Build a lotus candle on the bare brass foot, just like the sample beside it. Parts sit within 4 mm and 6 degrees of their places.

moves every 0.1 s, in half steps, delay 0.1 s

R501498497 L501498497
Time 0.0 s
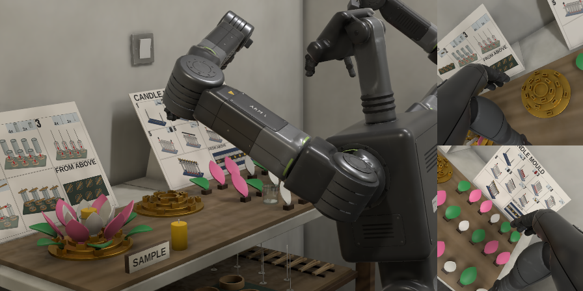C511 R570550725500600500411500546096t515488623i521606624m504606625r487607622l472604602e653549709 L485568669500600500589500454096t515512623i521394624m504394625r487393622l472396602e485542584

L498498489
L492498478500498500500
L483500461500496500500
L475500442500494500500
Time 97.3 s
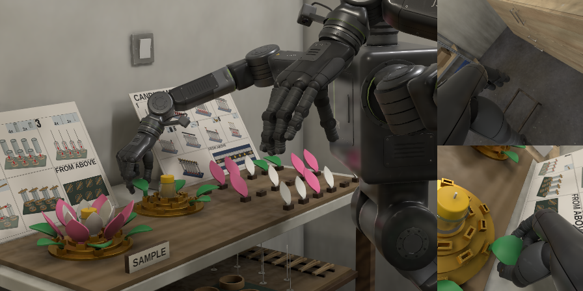C511 R444618701499600498435497424015t515525624i515567625m507544565r490542558l478541552e529545737 L526551499500600500582500557096t515512623i521394624m504394625r487393622l472396602e616526484

R502504499
R501504497
R499504498
hold
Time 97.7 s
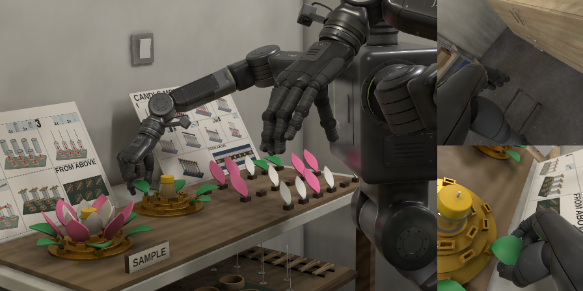C511 R445619701499600498435497424015t515525624i515567625m507544565r490542558l478541552e529545737 L526551499500600500582500557096t515512623i521394624m504394625r487393622l472396602e616526484

hold
hold
R499502498500498500500
R497506499
R497508499501498497500
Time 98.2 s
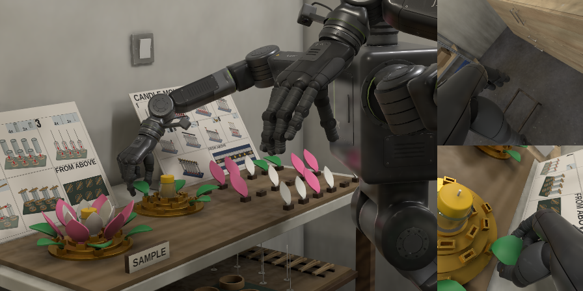C511 R444620701499600498436497423015t515525624i515567625m507544565r490542558l478541552e529546737 L526551499500600500582500557096t515512623i521394624m504394625r487393622l472396602e616526484

R497508499t501505499i501496499r500501500
Rt500502500i500499500r500501500
R500502500t500499500i500501500r500499500
Ri500501500r500499500
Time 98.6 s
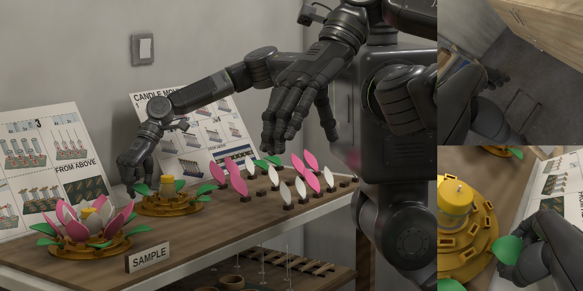C511 R444621701500600498436498423016t515525624i515568625m507544565r490542558l478541552e528546736 L526551499500600500582500557096t515512623i521394624m504394625r487393622l472396602e616526484

Rt500498500i500501500
Rt500498500i500502500
Rt500494500i500506500m500500502r500500501l500500501
Rt501489500i500512500m500499505r500498503
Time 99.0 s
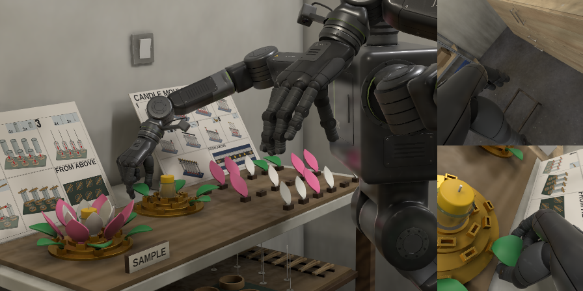C511 R444621701500600498436498423020t514522624i515570625m507544565r490541558l478541552e528546736 L526551499500600500582500557096t515512623i521394624m504394625r487393622l472396602e616526484

Rm500500506r500499506l501497503
Rm500500506l501498504
hold
Rm500500503r500500502l500500502
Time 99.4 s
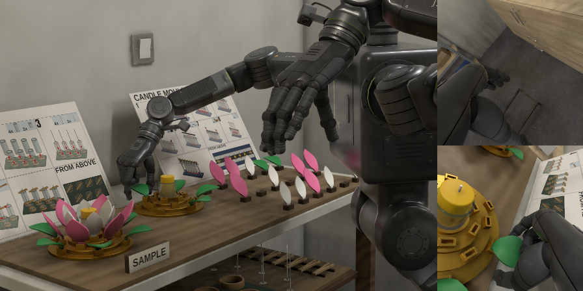C511 R444621701500600498436498423035t515512624i515581625m507543572r490540563l479539556e528546736 L526551499500600500582500557096t515512623i521394624m504394625r487393622l472396602e616526484

Rr500500502l500500502
R499496498r500500502
R499492498l500500502
R497482499
R498474501e501486502
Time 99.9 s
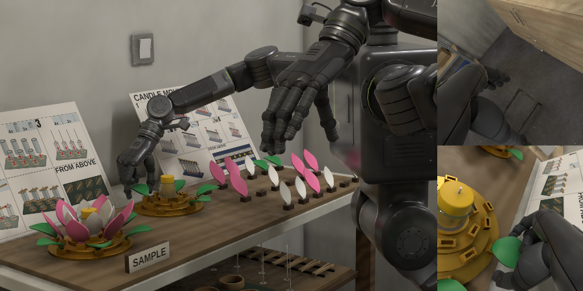C511 R444620701500600498436498423036t515512624i515581625m507543574r490540566l478539559e528546736 L526551499500600500582500557096t515512623i521394624m504394625r487393622l472396602e616526484

R498462501
R500452500t500503500i500497500
R501444502t500505500i500495500
R506440508t500505500i500495500
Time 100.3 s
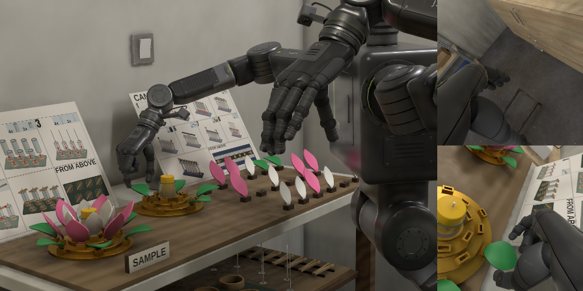C511 R444612701500600498436498423034t515513624i515580625m507543574r490540566l478539559e530543737 L526551499500600500582500557096t515512623i521394624m504394625r487393622l472396602e616526484

R518446519t500504500i500495500
R533458533t500504500
R550474551t500501500i500499500
R564486565t500505500i501495500m500500498r500500498l501501499
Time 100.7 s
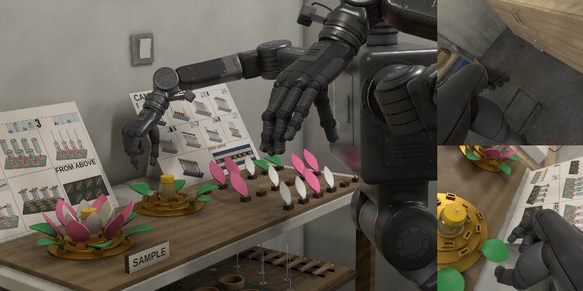C511 R449602706499600498436498423025t516518624i515574625m507543574r490540566l478539559e536541740 L526551499500600500582500557096t515512623i521394624m504394625r487393622l472396602e616526484

R573494574t500499500i500501500m499500500r500501500l501500500
R577498576501500497500t500504500i500496500m500500499r500500499l500500499
R578500578t499500500i499502500m500500501r500500501l500500501
R578500578e574526509
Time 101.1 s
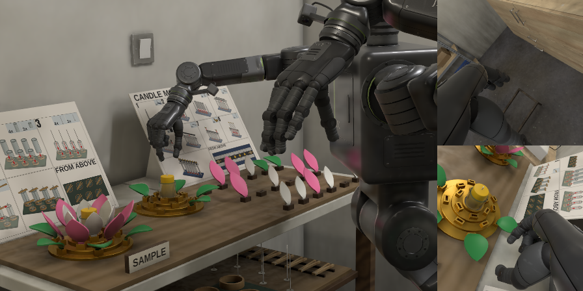C511 R465601721500600498436499423022t516521624i515572625m506543573r490540565l479539559e552545745 L526551499500600500582500557096t515512623i521394624m504394625r487393622l472396602e616526484

R578500578e571530504
R578500578e567532502
R575498577499500498500
R576500579499500496500
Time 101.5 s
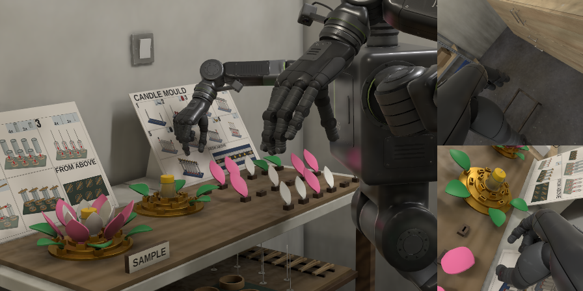C511 R481601738500600498436498423023t515520624i515574625m506543574r490540566l479539560e567551747 L526551499500600500582500557096t515512623i521394624m504394625r487393622l472396602e616526484

R577500576
R577500576
R577498576
R576498579e530518494
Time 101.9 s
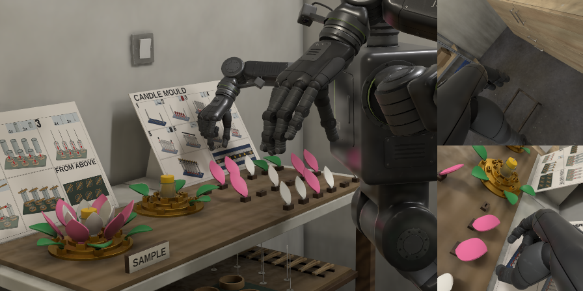C511 R498601754501600498436499423024t515520624i515574625m506543574r490540566l479539560e578555746 L526551499500600500582500557096t515512623i521394624m504394625r487393622l472396602e616526484

R574500575
R570504570
R562512562
R548522549501500497500
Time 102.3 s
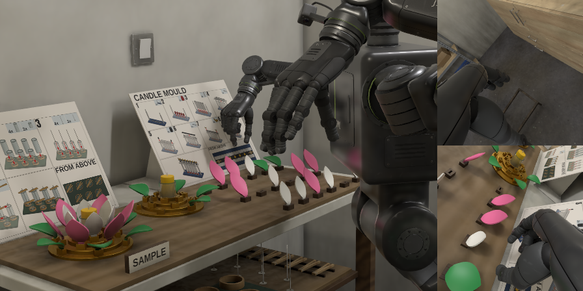C511 R514602769501600498436499423024t515520624i515574625m506543574r490540566l479539560e584557744 L526551499500600500582500557096t515512623i521394624m504394625r487393622l472396602e616526484

R532534532
R516540516
R505538504
R500532500
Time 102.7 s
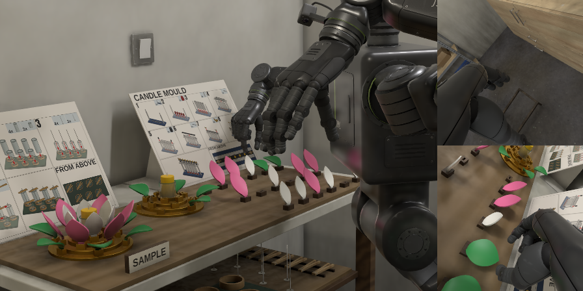C511 R520609776502600497436499423024t515520624i515574625m506543574r490540566l479539560e584558744 L526551499500600500582500557096t515512623i521394624m504394625r487393622l472396602e615526484

R499518498
hold
hold
hold
hold
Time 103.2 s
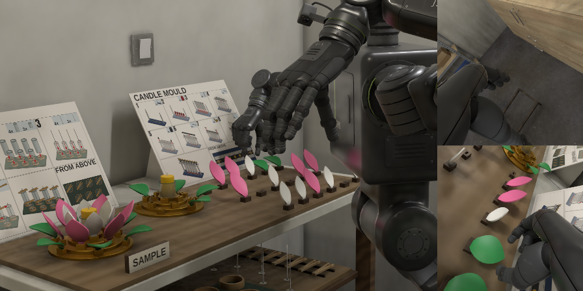C511 R520613776502600498436500423024t515520624i515574625m506543574r490540566l479539560e584558744 L526551499500600500582500557096t515512623i521394624m504394625r487393622l472396602e616526484

R499504498
R499510498
R498518497503500501500
R498524497
R502528496
